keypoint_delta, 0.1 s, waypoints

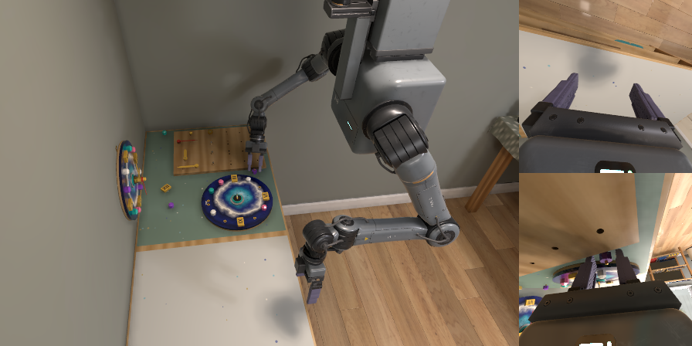R 10 1212 1223, -6 79 -61, 100 0 -9, 37. L 170 1062 570, -6 98 -19, 22 -18 -96, 94. Base. Camera 1233, 2 71 70, 100 -3 0

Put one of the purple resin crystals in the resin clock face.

R501500500535499497461500504 L501500499496501501498500502
